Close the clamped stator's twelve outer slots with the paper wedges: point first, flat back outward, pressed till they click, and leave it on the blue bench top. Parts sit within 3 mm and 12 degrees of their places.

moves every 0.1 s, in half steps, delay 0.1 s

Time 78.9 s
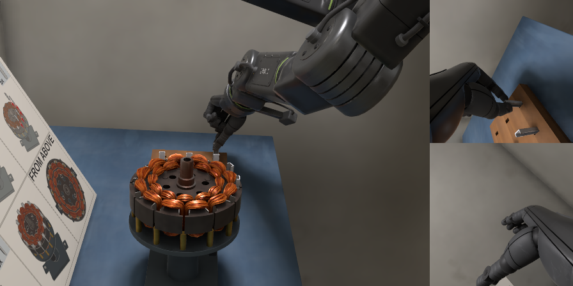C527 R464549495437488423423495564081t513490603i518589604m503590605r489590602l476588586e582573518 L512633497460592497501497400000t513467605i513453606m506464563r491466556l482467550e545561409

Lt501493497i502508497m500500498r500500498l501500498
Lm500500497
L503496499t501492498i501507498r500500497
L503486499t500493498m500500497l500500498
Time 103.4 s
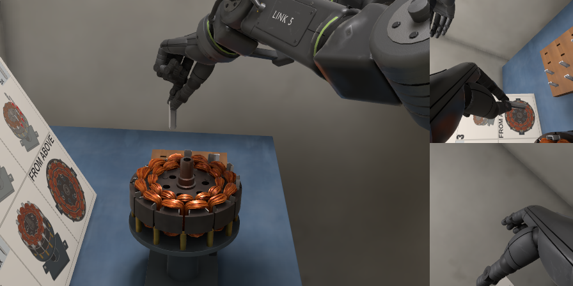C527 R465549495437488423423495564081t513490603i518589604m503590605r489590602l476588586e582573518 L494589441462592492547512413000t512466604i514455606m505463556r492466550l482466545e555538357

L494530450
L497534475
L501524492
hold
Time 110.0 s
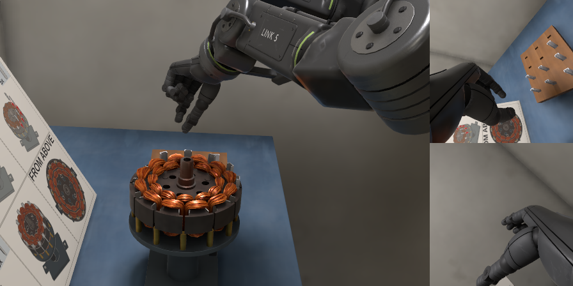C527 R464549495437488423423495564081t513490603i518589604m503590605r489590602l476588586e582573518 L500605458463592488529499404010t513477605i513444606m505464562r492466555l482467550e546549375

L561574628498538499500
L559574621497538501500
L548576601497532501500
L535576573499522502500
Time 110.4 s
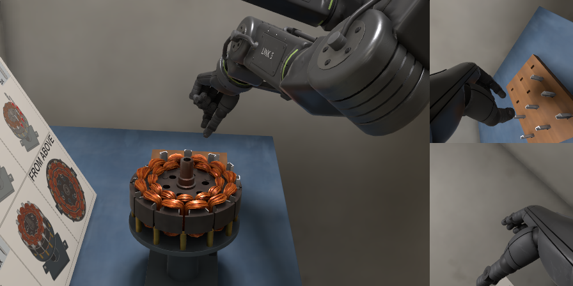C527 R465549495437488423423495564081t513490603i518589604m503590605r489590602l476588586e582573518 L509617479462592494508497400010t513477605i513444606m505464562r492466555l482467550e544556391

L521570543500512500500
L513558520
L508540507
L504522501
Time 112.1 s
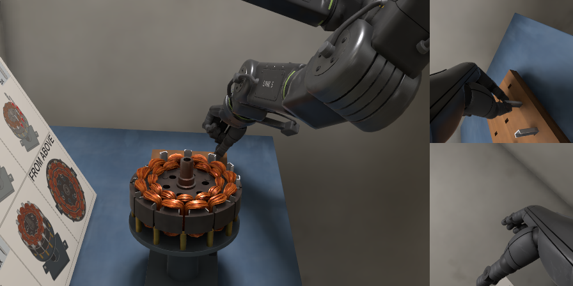C527 R465549495437488423423495564081t513490603i518589604m503590605r489590602l476588586e582573518 L512633486462592496501497400000t512467605i514454606m505464562r492466555l482467550e547561400

L503498499m500500497
L503488499t501491497i501509497r500500497
L503474499t501491498m500500497l500500498e485488490
L503452499m500500497r500500498e481484482
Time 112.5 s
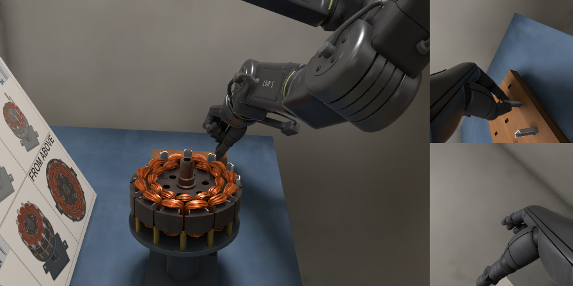C527 R464549495437488423423495564081t513490603i518589604m503590605r489590602l476588586e582573518 L512632486462592496501497400000t512467604i514456606m505463559r492466553l482467548e546560399

L500432496500496500500
L491410479503484499500m500500498r500500498l500499498
L481400456504470500500
L469398427509456499500
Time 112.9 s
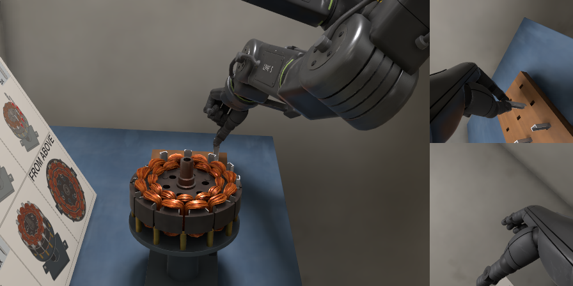C527 R464549495437488423423495564081t513490603i518589604m503590605r489590602l476588586e582573518 L511621485462592495506497400000t512466605i514456606m505463557r492466551l482467546e545558393

L457402403511444500500
L449406387510436502500r500499499
L447410380509434504500
L444412376509432504500e530476426
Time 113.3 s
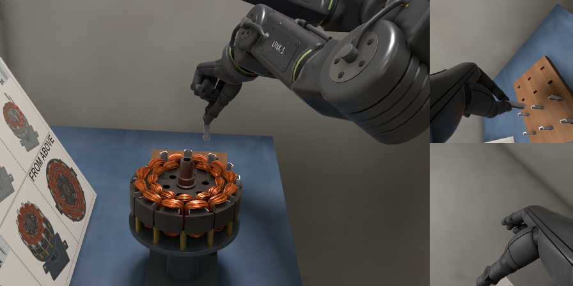C527 R465549495437488423423495564081t513490603i518589604m503590605r489590602l476588586e582573518 L505606469465593489535503406000t512466605i514456606m505463556r492465550l482466545e550555380

L444414376509432506500e525472432
L443422374509432506500
L442434371508434507500
L445456374508438507500
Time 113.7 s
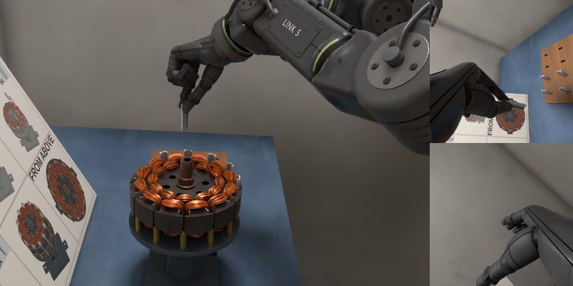C527 R464549495437488423423495564081t513490603i518589604m503590605r489590602l476588586e582573518 L496592449468593482567508426000t512466605i514456606m505463556r492465549l482466545e555551369

L448480382506446507500
L457504403504460506500
L468522425502474505500
L480532453
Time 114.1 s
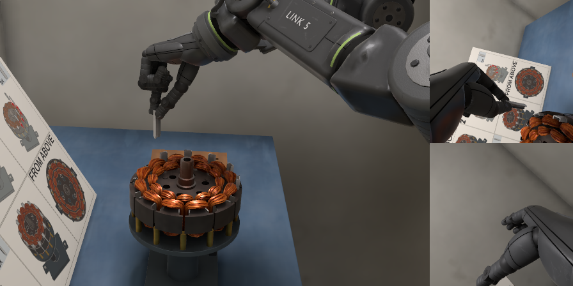C527 R465549495437488423423495564081t513490603i518589604m503590605r489590602l476588586e582573518 L488589431471593477584513447000t512466605i514456606m505463556r492465549l482466545e559548363

L492532477499492502500
L499522491
L503512499
hold
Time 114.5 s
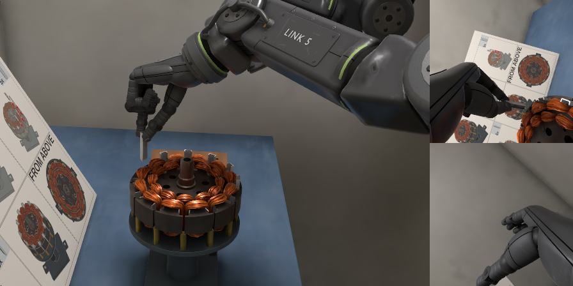C527 R464549495437488423423495564081t513490603i518589604m503590605r489590602l476588586e582573518 L486594426471593476586514451000t512466605i514456606m505463556r492465549l482466545e561549363

hold
hold
hold
L502502501501494503500
L504504501501488503500
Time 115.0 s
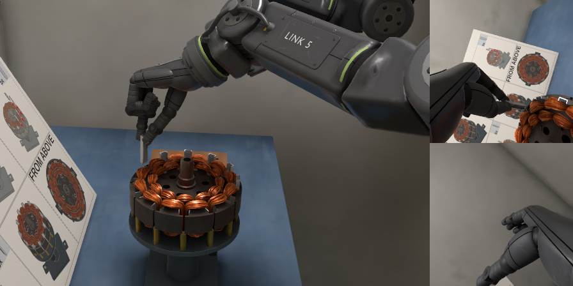C527 R464549495437488423423495564081t513490603i518589604m503590605r489590602l476588586e582573518 L486595426471593475586514452000t512466605i514456606m505463556r492465549l482466545e561549363

L504508501
L504510501
L502512501
L502512501
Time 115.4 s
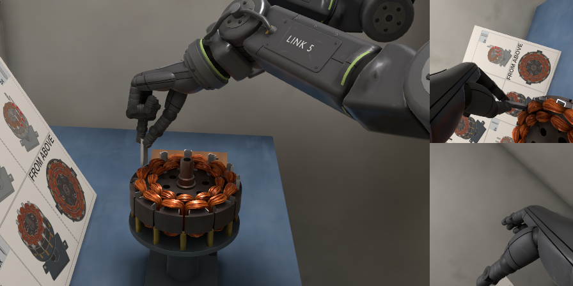C527 R465549495437488423423495564081t513490603i518589604m503590605r489590602l476588586e582573518 L486596426472592474589515456000t512466605i514456606m505463556r492465549l482466545e561551365

L502512501e497500501
L502512501501500503500
L502512501
L504512501
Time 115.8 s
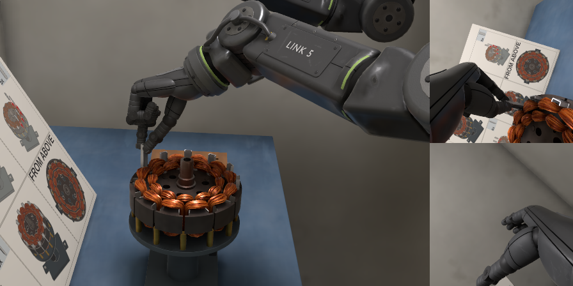C527 R464549495437488423423495564081t513490603i518589604m503590605r489590602l476588586e582573518 L486598426471592475589516456000t512466605i514456606m505463556r492465549l482466545e562551365

L504512500
L504512500
L504512500501498503500
L504512500
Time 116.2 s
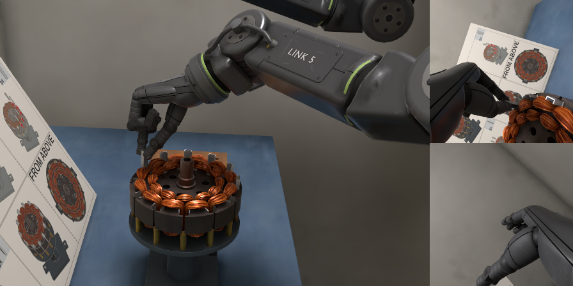C527 R465549495437488423423495564081t513490603i518589604m503590605r489590602l476588586e582573518 L486600426471592475588516456000t512466605i514456606m505463556r492465549l482466545e562552365

hold
hold
hold
hold
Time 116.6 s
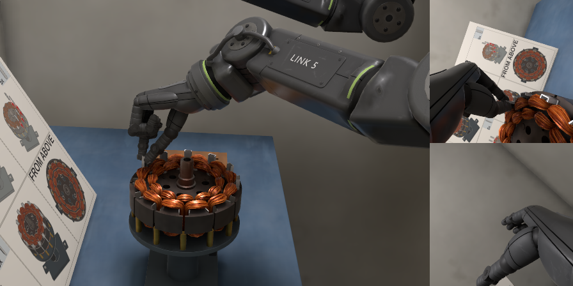C527 R464549495437488423423495564081t513490603i518589604m503590605r489590602l476588586e582573518 L487602426470592475589517457000t512466605i514456606m505463556r492465549l482466545e563552365

L502504501t502494498i501506498
L504506501502502501500t500498499i500502499
L504506501t500501500i500499500
Lt500501500i500499500
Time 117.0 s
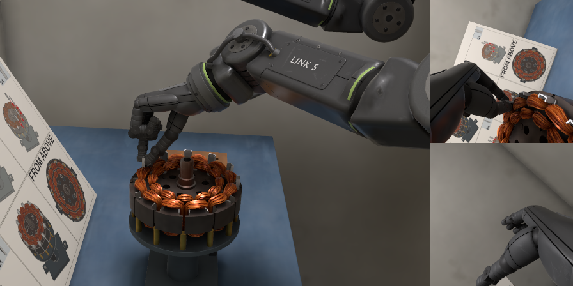C527 R464549495437488423423495564081t513490603i518589604m503590605r489590602l476588586e582573518 L487603426470592476588518457000t512467605i514454606m505463556r492465549l482466545e563552365

L502500501500500500500t500502500i500498500
L500498500t501503500i500498500
L500492500498500495500t500507500i499494500m500500501r500500501l500500501
L499486502496500490500t501511500i499490500m500500502r500501502
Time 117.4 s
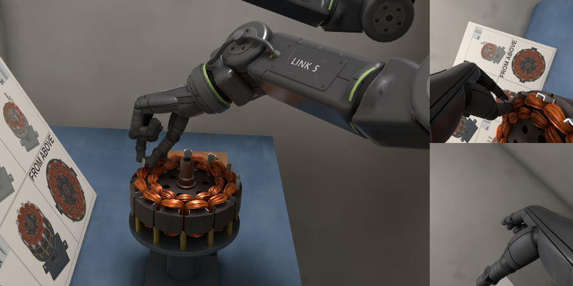C527 R464549495437488423423495564081t513490603i518589604m503590605r489590602l476588586e582573518 L487603426470592476588517457000t512470605i513452606m505463556r492465550l482466545e563552365

L496484505493500486500t500508500i499492500m500499503r500502503l500500502
L491484507490500483500m500499503r500502503l500500502
L483490510490500481500t500502500m500499503l500500502
L480494513490500481500r500500502
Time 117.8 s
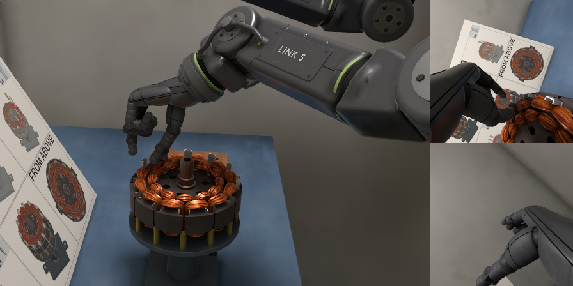C527 R465549495437488423423495564081t513490603i518589604m503590605r489590602l476588586e582573518 L485601426478593472590507456012t512477605i513444606m505463560r492467553l482466548e558551367

L482500512493500486500i500501499l500500501
L489502511m500500501r500499502l501501502
L495506507
L499510504m500501501l500500501
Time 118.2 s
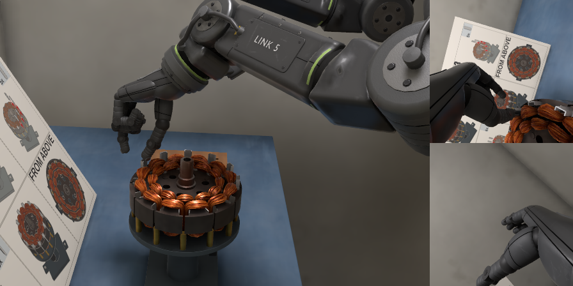C527 R464549495437488423423495564081t513490603i518589604m503590605r489590602l476588586e582573518 L483601428484594469590500456011t513477605i513445605m506462561r492466555l482467550e555552370

L499512502
L499512502
Lt501499500m500500501
Ll501501500
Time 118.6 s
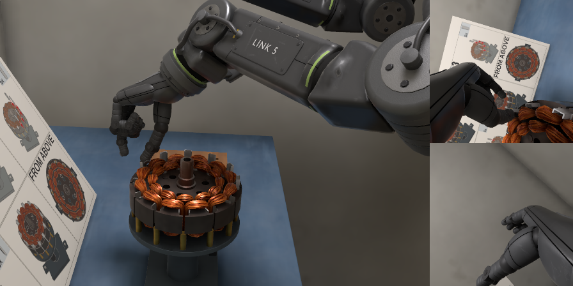C527 R465549495437488423423495564081t513490603i518589604m503590605r489590602l476588586e582573518 L483602428484594469590500456011t511478604i513445605m506463562r492466555l482467550e554552371

L500506500
Lt503498500
hold
Lt504498500
L501496498
L501480498t505497500
L503466519500510500500t505497500
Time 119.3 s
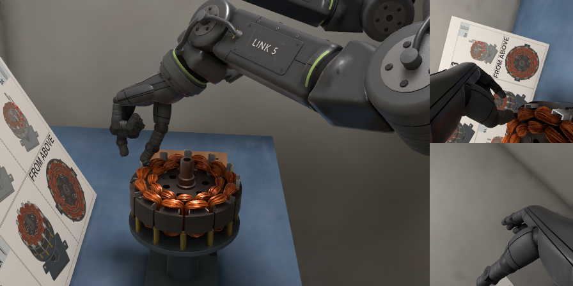C527 R465549495437488423423495564081t513490603i518589604m503590605r489590602l476588586e582573518 L483602428484594468590500456011t511478604i513445605m506463563r492466555l483468550e554552371

L510460556498528499500
L518482594494552498500t499500500e462492526
L523520624491576496500t498501500
L524558639487592495500
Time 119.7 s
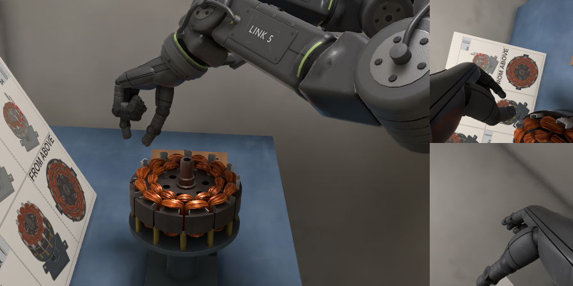C527 R465549495437488423423495564081t513490603i518589604m503590605r489590602l476588586e582573518 L484598437480593470581498441009t515476604i513445605m506463563r492466555l483468550e550551374

L525580646487600495500
L524590643488602497500t499501500
L524594639489600500500
L521594619490588503500
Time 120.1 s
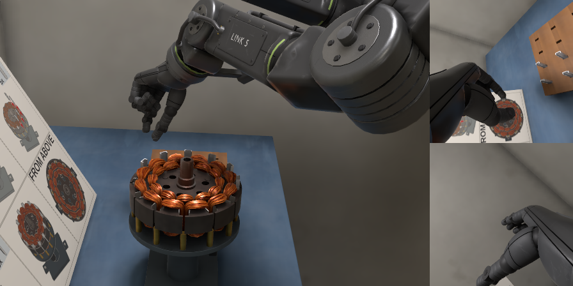C527 R464549495437488423423495564081t513490603i518589604m503590605r489590602l476588586e582573518 L486611461468592477538490408010t513477604i513445605m506463563r492466555l483468550e541552387

L516592588492568503500
L510582556497544503500
L506566528
L504546510
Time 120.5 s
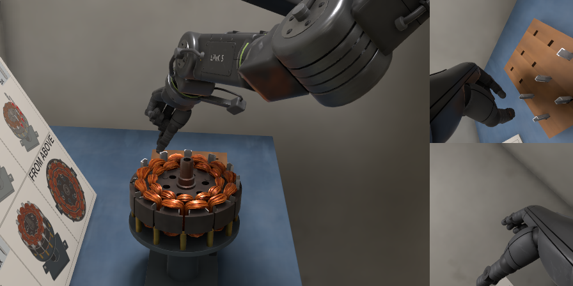C527 R464549495437488423423495564081t513490603i518589604m503590605r489590602l476588586e582573518 L488626475460590486503486401011t513477604i513445605m506463563r492466555l483468550e536552399

L504526501
hold
hold
hold
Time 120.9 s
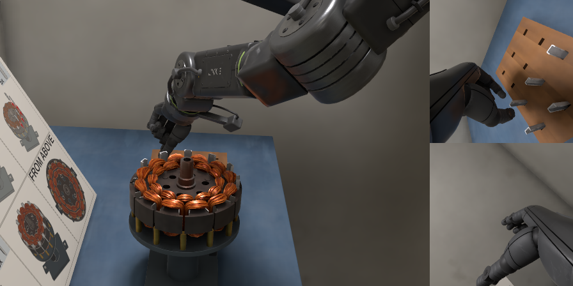C527 R465549495437488423423495564081t513490603i518589604m503590605r489590602l476588586e582573518 L488630476459590488501487401011t513477604i513445605m506463563r492466555l483468550e537553400

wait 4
L501498498
hold
hold
hold
L503508499t500495500i500504500
L505516498497500501500
L504518500t500495500i500504500
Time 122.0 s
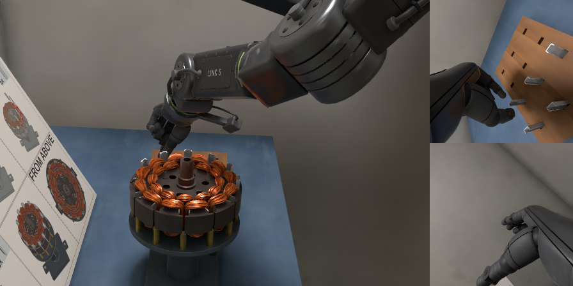C527 R464549495437488423423495564081t513490603i518589604m503590605r489590602l476588586e582573518 L488631476459590487501487401008t513475605i513446605m506463563r492466555l483468550e537553401

L504512500t500495500i501504500
Lt500496500i501504500
Lt500496500i501504500
L502500501t500495500i500504500
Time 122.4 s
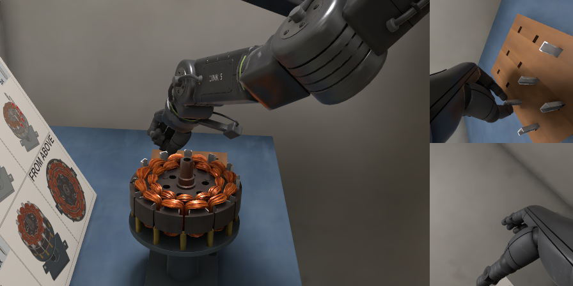C527 R464549495437488423423495564081t513490603i518589604m503590605r489590602l476588586e582573518 L489633475459590486501486401000t513470605i514451605m506463563r492466555l483468550e537554402

Lt500495500i500504500
Lt500495500i500504500
L502496501t500498499i500502499
L503486499t500494497i501506497m500500498r500500498l500499499
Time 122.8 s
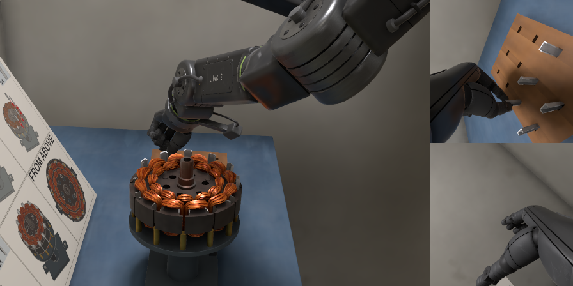C527 R465549495437488423423495564081t513490603i518589604m503590605r489590602l476588586e582573518 L488633476459590487501486401000t513467605i513453606m506463563r492466555l483468550e537554402

L503470499500498500500t501494497m500500497l500500498
L501444496502494501500t501493498i501507498r500500497
L501420492503486499500m500500497l500500498
L499400470503462499500m500500497r500500498l500500498
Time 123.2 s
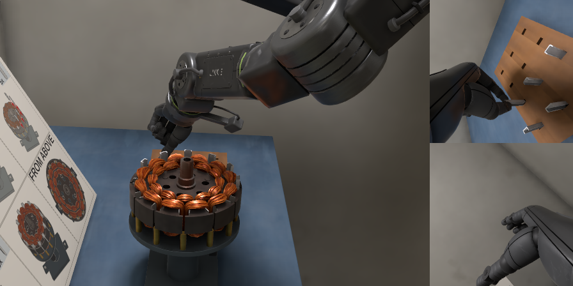C527 R464549495437488423423495564081t513490603i518589604m503590605r489590602l476588586e582573518 L489627475459590486503486401000t513466604i514454605m506463560r492466553l482467548e537553398

L495386444504436500500r500500498e521496437
L491384416503412499500
L486384395500398500500m500500498l500499499
L483388383496390499500
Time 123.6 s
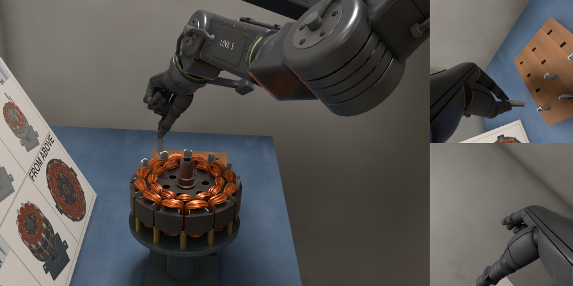C527 R465549495437488423423495564081t513490603i518589604m503590605r489590602l476588586e582573518 L488610466467591475536487407000t513466605i514455605m506463557r492466551l482467546e541552388

L484394379497390497500r499499499l500499499e500482461
L485408388498398499500e441410448
L487424393501408503500e397336441
L487442389503412508500e390296447
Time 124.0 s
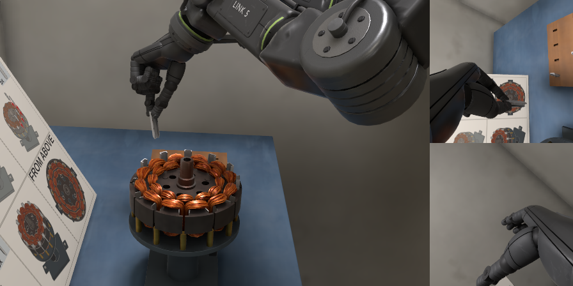C527 R465549495437488423423495564081t513490603i518589604m503590605r489590602l476588586e582573518 L486594448487591462580487442000t513466605i514455605m506463556r491466550l482466545e535542379

L486464369506410517500e414296463
L487484361508412527500e440320482
L490502371505426530500e467376491
L492518396502448527500e484430496
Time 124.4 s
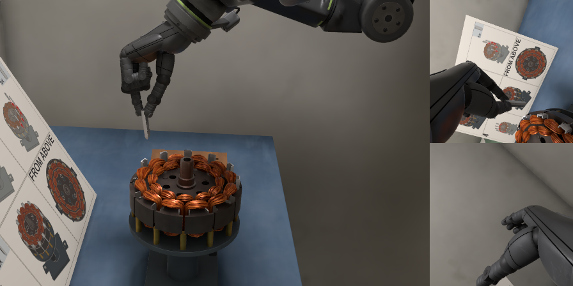C527 R464549495437488423423495564081t513490603i518589604m503590605r489590602l476588586e582573518 L485589429496592462599498484000t513466605i514455605m506463556r491466550l482466545e524513374

L495528433500470517500e495480502
L496532466499484508500e494500509
L499522487e496508509
L501512496
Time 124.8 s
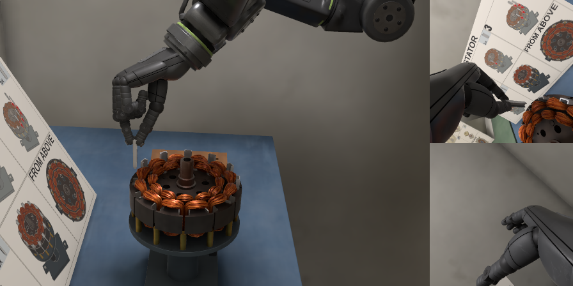C527 R465549495437488423423495564081t513490603i518589604m503590605r489590602l476588586e582573518 L483593418494592462600507502000t513466605i514455605m506463556r491466550l482466545e523511375

hold
hold
hold
hold
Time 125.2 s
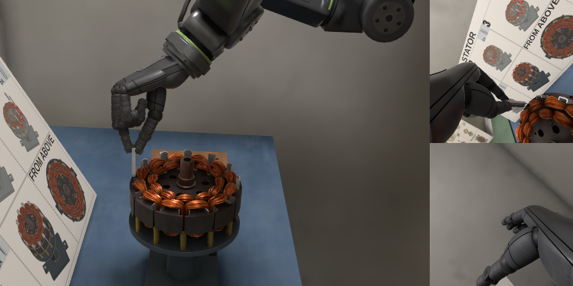C527 R465549495437488423423495564081t513490603i518589604m503590605r489590602l476588586e582573518 L484594418494592461600507503000t513466605i514455605m506463556r491466550l482466545e523511375

L504502501498506499500
L506504502497512501500
L506508500496512500500
L504510500
L504512501
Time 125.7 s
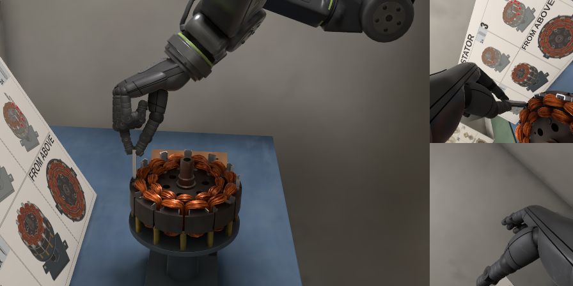C527 R464549495437488423423495564081t513490603i518589604m503590605r489590602l476588586e582573518 L484595418492591460600508498000t513466605i514455605m506463556r491466550l482466545e523512375

L502512501
L502512501
L502512501501500503500
L504512501
